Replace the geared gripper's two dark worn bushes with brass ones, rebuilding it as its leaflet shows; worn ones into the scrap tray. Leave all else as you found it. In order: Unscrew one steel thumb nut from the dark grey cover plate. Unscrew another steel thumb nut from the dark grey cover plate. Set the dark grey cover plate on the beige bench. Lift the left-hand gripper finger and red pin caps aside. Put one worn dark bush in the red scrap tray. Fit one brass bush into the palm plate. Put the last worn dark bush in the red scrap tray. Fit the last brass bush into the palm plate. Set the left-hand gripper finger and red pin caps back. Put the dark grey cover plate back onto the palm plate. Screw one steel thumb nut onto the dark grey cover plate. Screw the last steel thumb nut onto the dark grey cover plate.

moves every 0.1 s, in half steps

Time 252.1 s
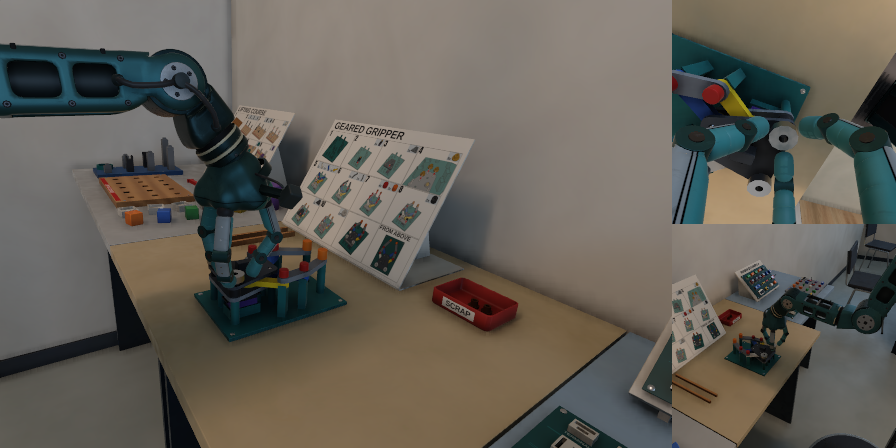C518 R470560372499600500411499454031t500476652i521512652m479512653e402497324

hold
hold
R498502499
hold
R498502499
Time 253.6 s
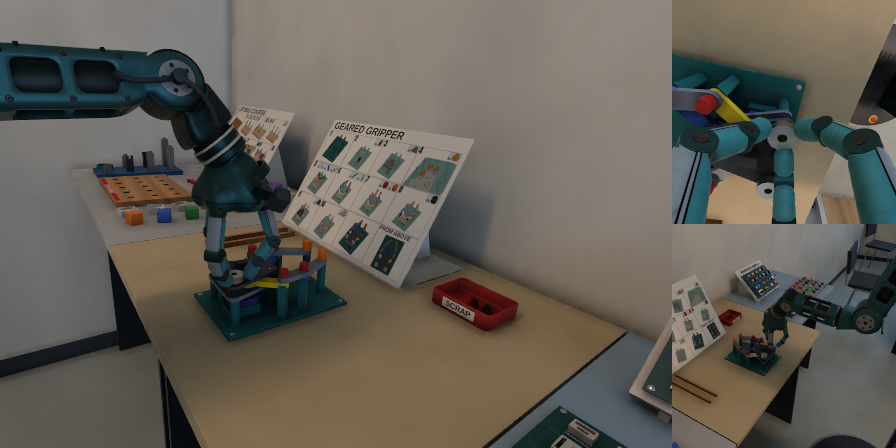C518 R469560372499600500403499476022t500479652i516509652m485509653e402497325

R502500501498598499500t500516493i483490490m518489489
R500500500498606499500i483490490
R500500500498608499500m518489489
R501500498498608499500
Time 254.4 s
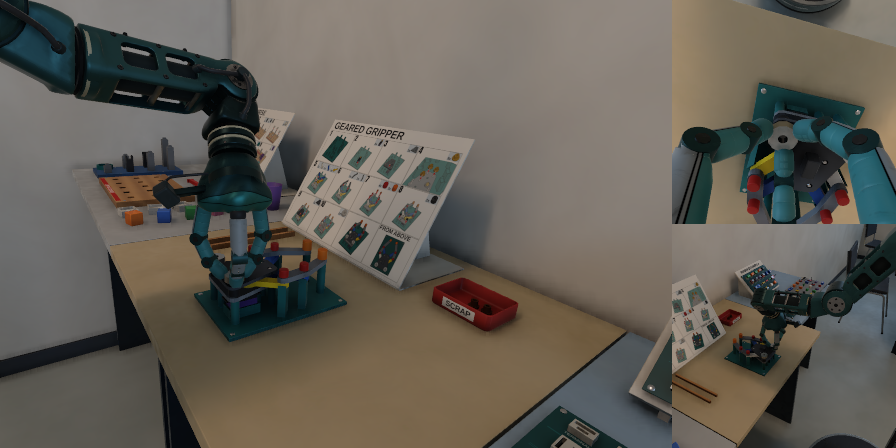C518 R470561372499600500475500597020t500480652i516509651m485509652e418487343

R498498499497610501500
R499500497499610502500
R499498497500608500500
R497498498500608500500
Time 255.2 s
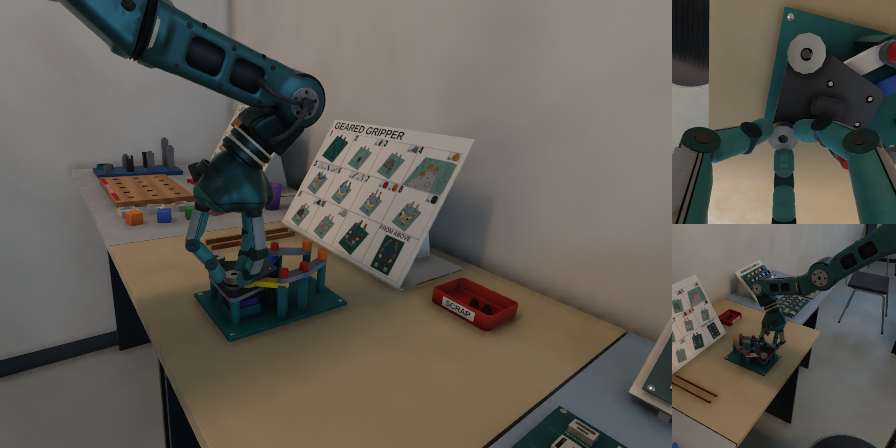C518 R470561372499600499595501532020t500480652i516509652m485509652e437474345

R497500498501608498500
R497500501501610498500
R497500501501610498500
R497500501501608498500
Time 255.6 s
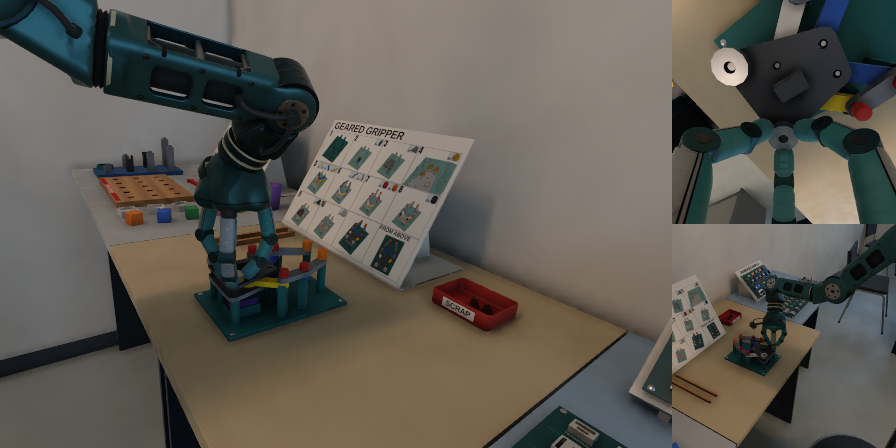C518 R470561371499600498585500447020t500480652i516509652m485509652e430484335

R497500501501608498500
R497500501501610498500
R497500501502610497500i484489490m517489489
R499500502501610496500i484489490m517489489
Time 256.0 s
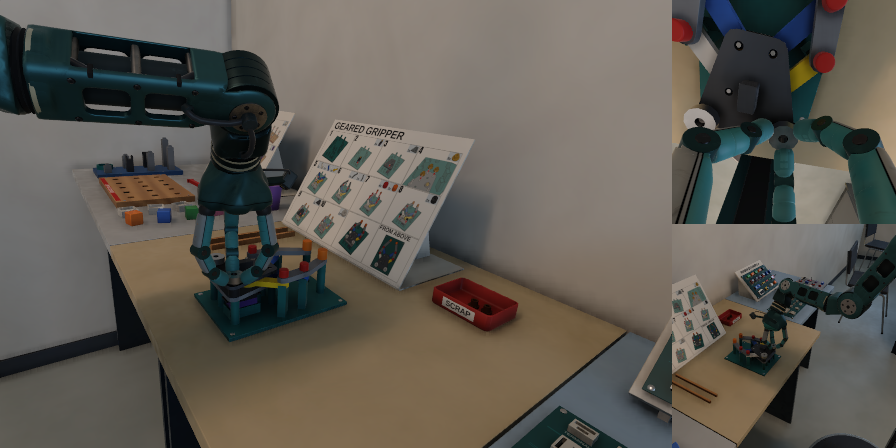C518 R470561371498600499522499402020t500480652i516509652m485509652e418492327

R499500502499610497500i484489490m517489489
R499500502499610497500i484489491m517489490
R499500502499606494500i484489491m517489490
R499498502499598494500i484489491m517489490
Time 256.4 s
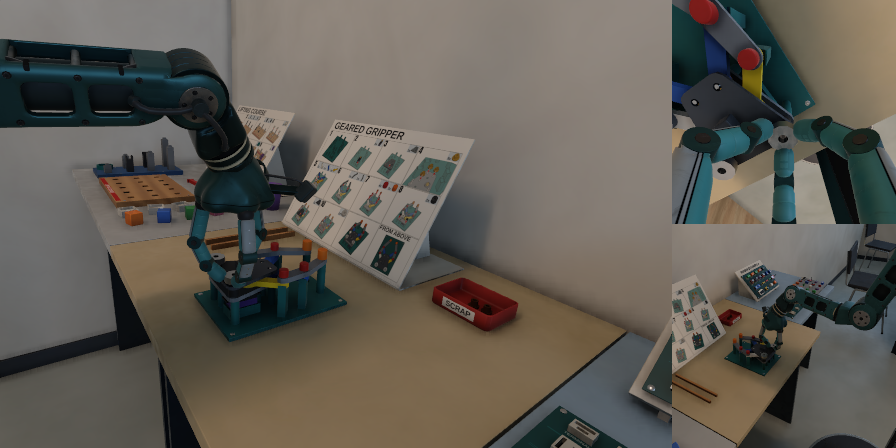C518 R470561371498600499447498415020t500480652i516509652m485509652e406496323

R501498503501574496500i484489491m517489490
R502498501501538496500i484489491m517489490
Ri484489490m517489490
Ri484489491m517488490
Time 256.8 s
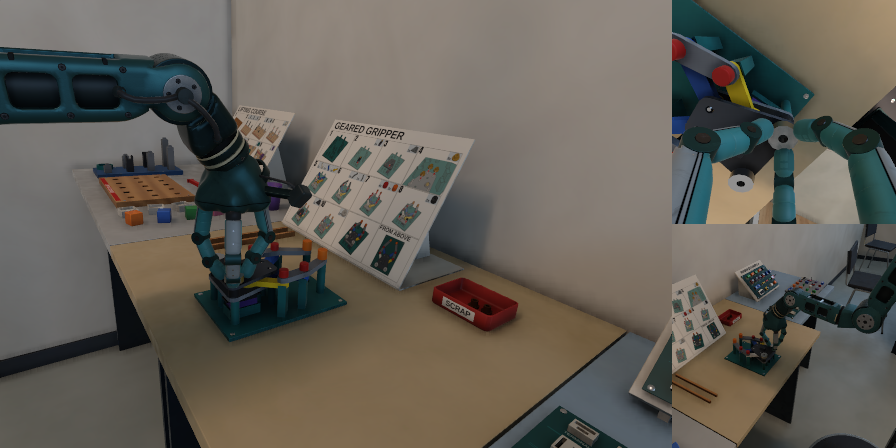C518 R470561372499600500428499431020t500480652i516509652m485509652e403497323

Rt500515493i484489491m517488490
Ri484489491m517488490
Ri484489490m517488489
R502498501500500500500i484489490m517488489
Ri484489491m517488490
Ri484489491m517488490
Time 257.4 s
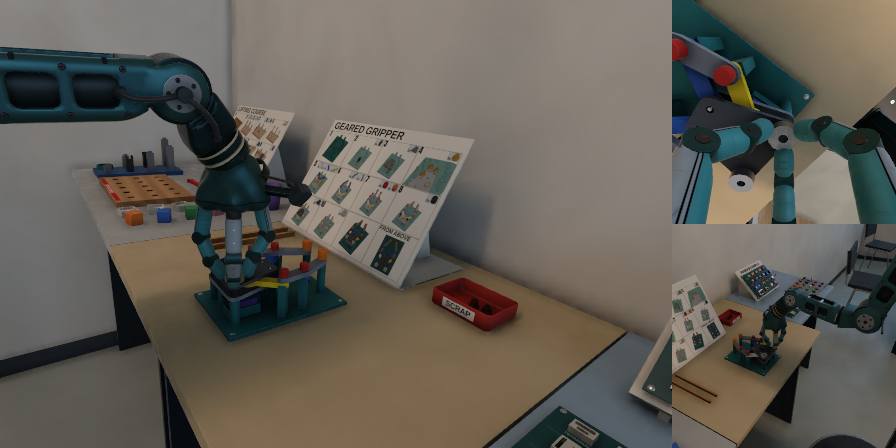C518 R470561372499600500428499431020t500480652i516509652m485509652e403497323

Ri484489491m517488490
Ri484489491m517488490
Rt500511495i488491493m513491492
R502498501t500504499i496497498m505497498
R502496501500498500500t500499500i501500500m499500500
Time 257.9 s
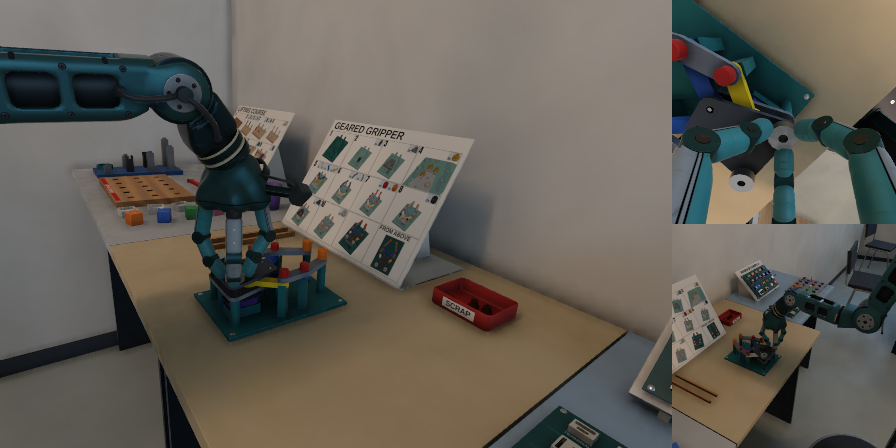C518 R470561372499600500428499431022t500480653i517510652m484509653e403497323

R502494501t500499500
R500492500500492500500t500498500i501501500m499501500
R498494499500458500500t500498500i502501500m498501500
R498500499499422502500m497502500
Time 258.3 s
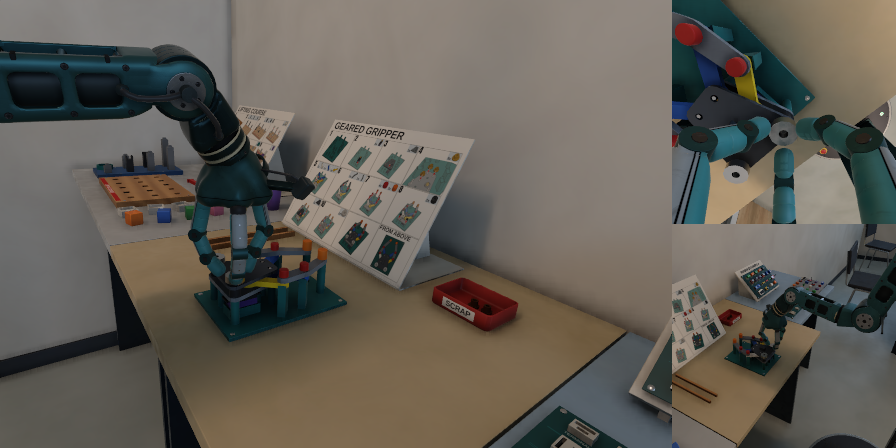C518 R470559372499600499437499422026t500478653i518510652m483510653e404497323

R501500498502402501500t500499500i502501500m496502500
R503500499502396501500t500499500i502501500
R503500499502394501500
R502500501502394501500
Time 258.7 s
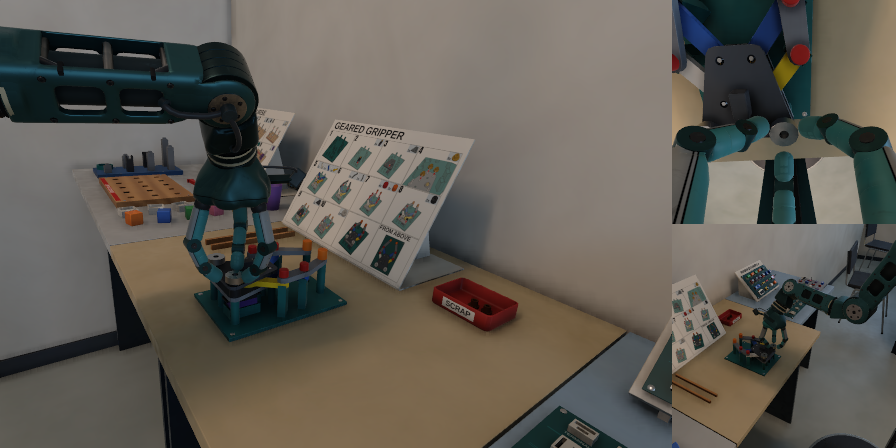C518 R470559372499600499516499401031t500476653i520512652m479512653e413494325

R502500501502396501500
R500500500502396501500
R500498500501396503500
R502498501499394502500
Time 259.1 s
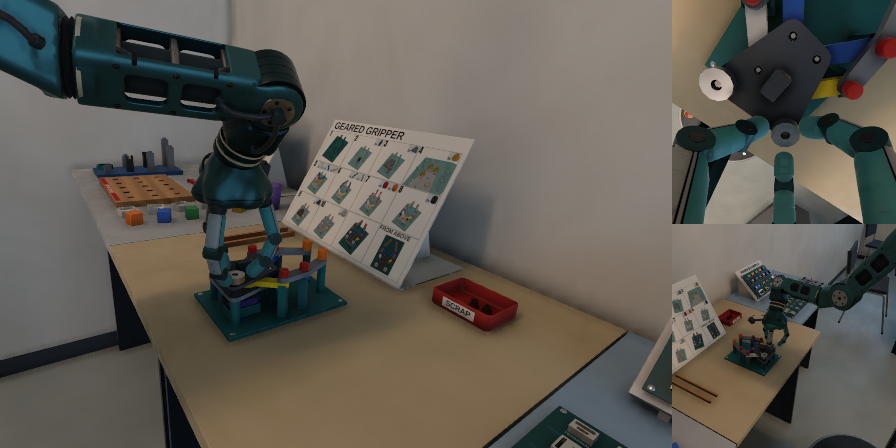C518 R470559372499600500579500439032t500476653i521512652m479512653e425488331

R502500501500394500500
R500500500500396500500
R500498500499396502500
R499498502499400502500
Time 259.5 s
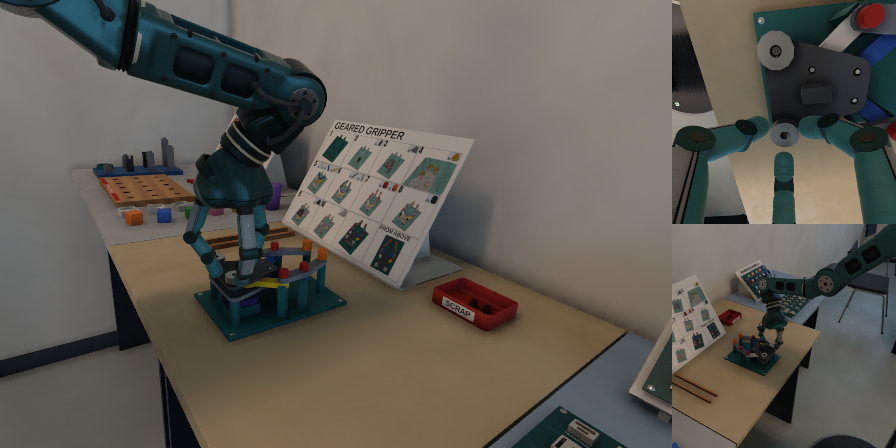C518 R470559371500600499600500502032t500476653i521512652m479512653e435478341

R499504502501424503500
R499510502502452501500
R500508500500478500500
hold
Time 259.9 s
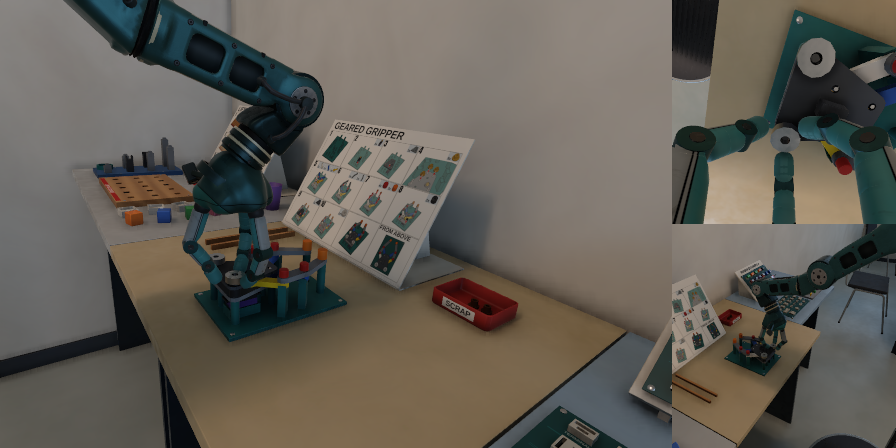C518 R470561372499600500591501541031t500476653i520512652m479512653e438473346

hold
Ri501501501
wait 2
R499502502
hold
Ri502501501
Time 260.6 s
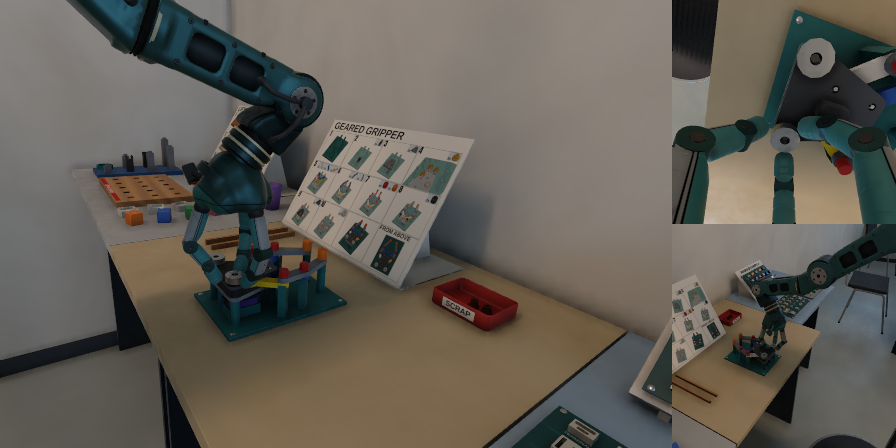C518 R470561372499600500591501541031t500476653i520511652m479512653e438472347

hold
Ri503502501
R500502500t500505500i497498501m505497500
R502502501500502500500i496498500
Rt500505500i496498500m505497500
R500500500500504500500t500501499i499499499m502499499
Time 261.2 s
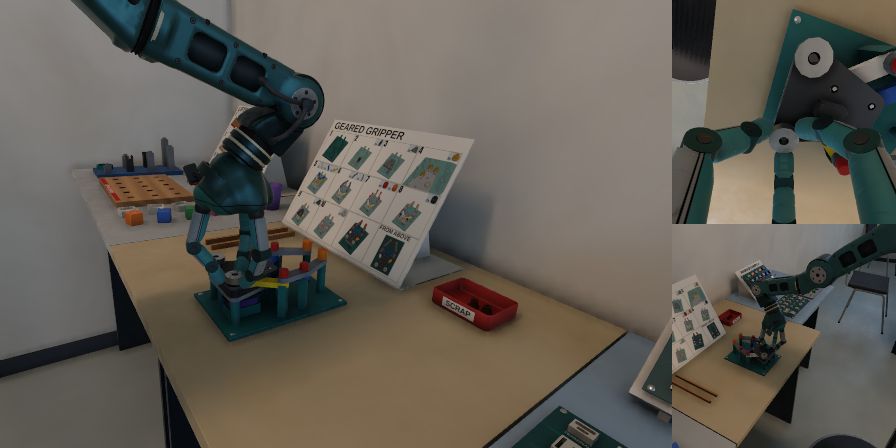C518 R470561372499600500592501540024t500480653i517510653m482510653e439472347

R500500500500504500500t500506497i492496496m508495496
R500500500500504500500t500512494i485492492m515491491
R500500500500524500500t500515493i481489489m520488488
R500500500498564499500
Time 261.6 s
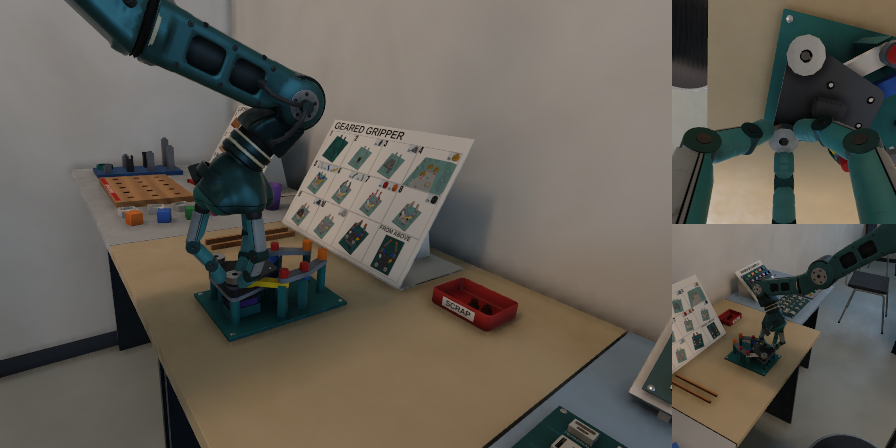C518 R470561372499600500596501526021t500482652i516509652m483510652e438473346

R500500500498594499500t500512494i484491491m516490491
R500498500500606500500t500510496i487492494m514492493
R500498500500608500500t500512494i485491492m516491491
R500500500500608500500t500513494i483490491m518489490
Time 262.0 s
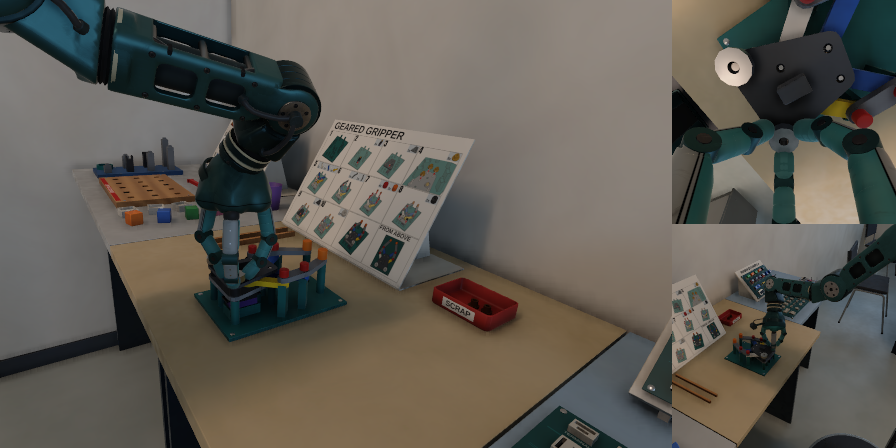C518 R470561372499600499588500452021t500481652i516509652m483510652e432482336

R500500500498606499500t500514494i482490490
R498500499498608499500
R498500499499608497500t500514493m519489489
R498500499501608498500
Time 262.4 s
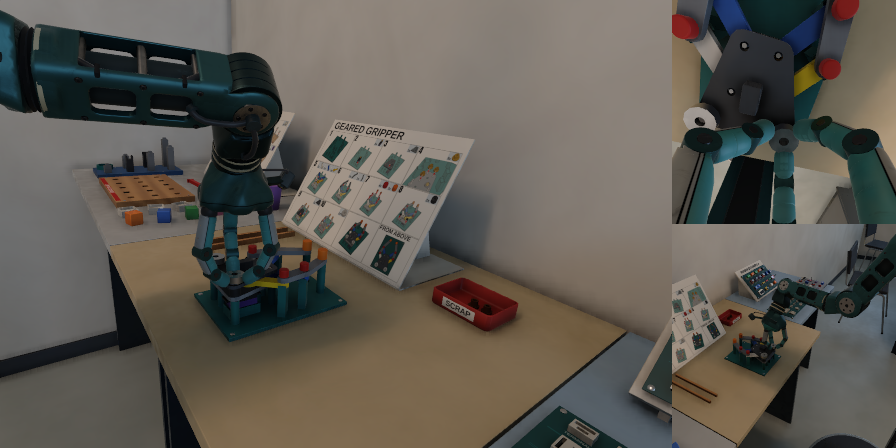C518 R470561372499600499528499404021t500482652i516509652m483510652e419492328

R498500499501608498500
R498500499498606499500
R500500500498606499500
R500502500498602499500
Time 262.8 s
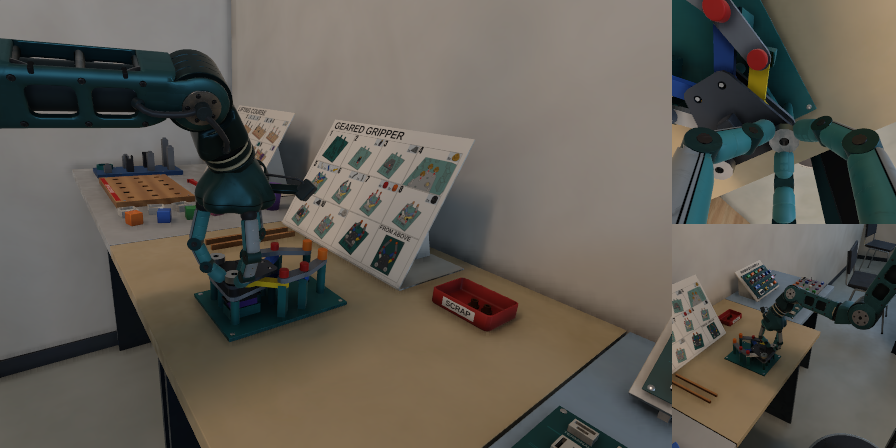C518 R470561372498600499453499412020t500482652i516509652m483510652e407496323

R500500500499588497500
R499500502499552497500
hold
hold
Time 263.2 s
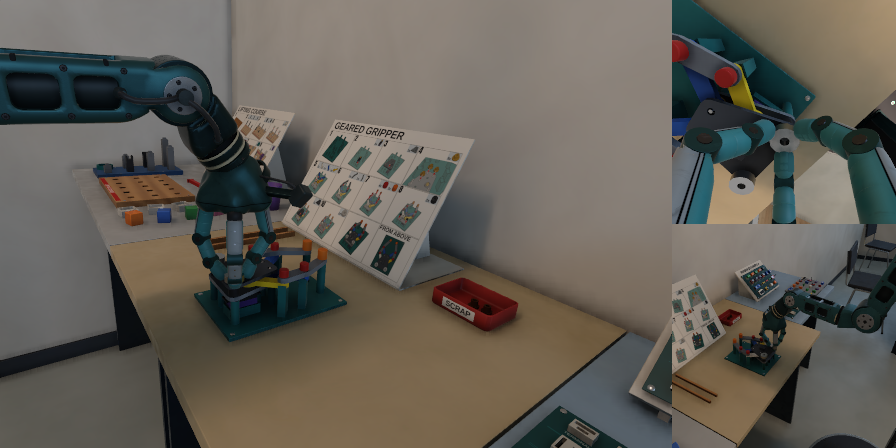C518 R470561372500600500428499431021t500482651i516509652m483510652e403497323

R500496500500498500500t500512495i483491491m517490491
R500488500t500505498i492496497m508495497
R500480500500498500500t500500499i501500500m500500501
R498472499t500499500m499500500
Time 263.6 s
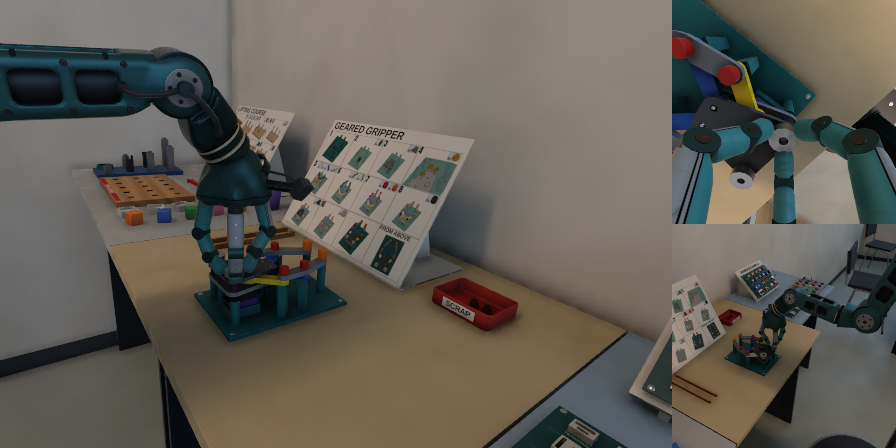C518 R470558372500600500429499429023t500480652i517510652m482510653e403497323

R486458488500496500500t500499500i502501500m499500499
R470448477500490500500t500497500i504502500m497502499
R455446467500484500500t500496500
R448452463500480500500i503502500
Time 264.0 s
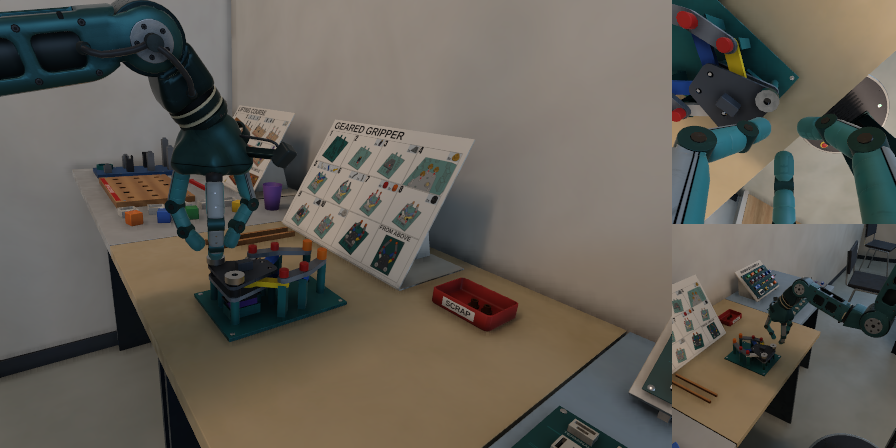C518 R463548367501600500435500424029t500477652i520511652m480512652e398499319

R456466468499484502500
R470478480499490502500
R487490491
hold
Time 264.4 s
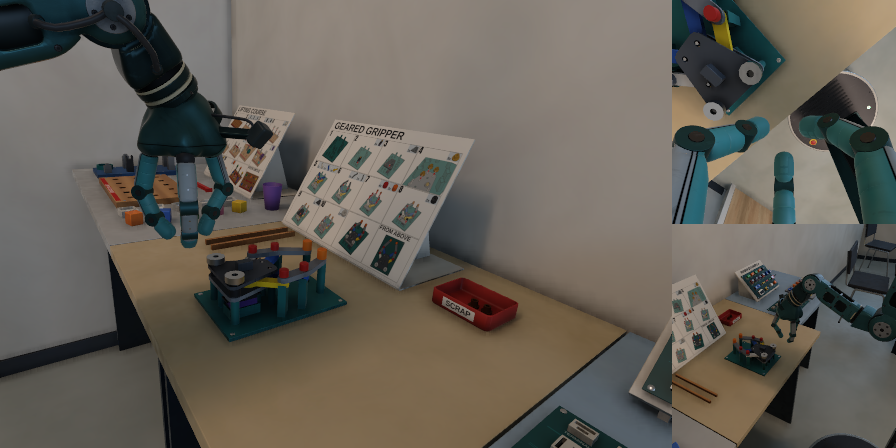C518 R458543363501600500440500420031t500477652i521512652m479512652e392499315

Rt500499500
hold
hold
R500500500500498500500
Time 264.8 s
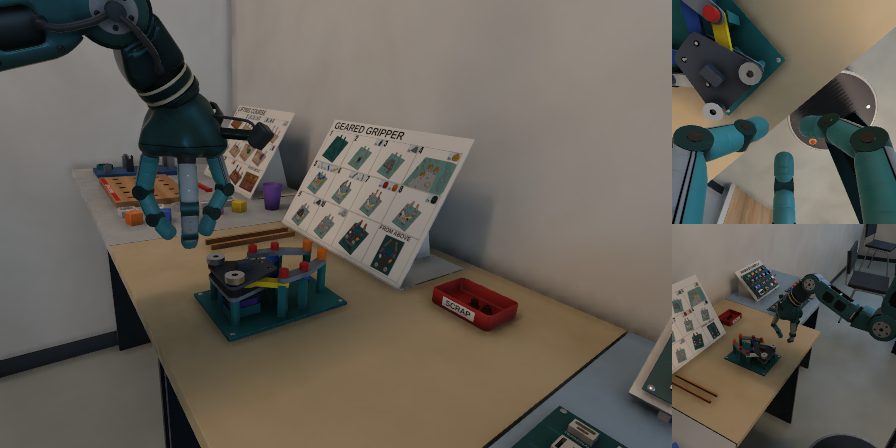C518 R458544363500600500440500420032t500476652i521512652m479512652e392499315

R500500500
hold
hold
hold
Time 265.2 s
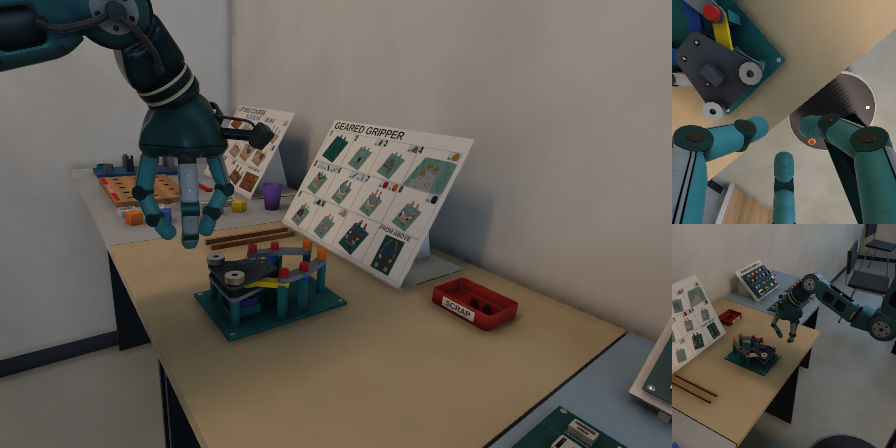C518 R458544363500600500441500419032t500476652i521512652m479512652e392499315

hold
hold
hold
hold
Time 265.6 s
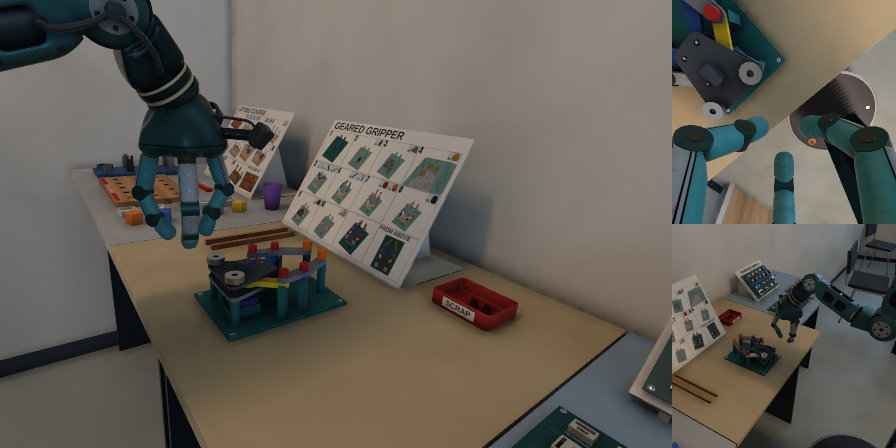C518 R458544363500600500441500419032t500476652i521512652m479512652e392499315

done
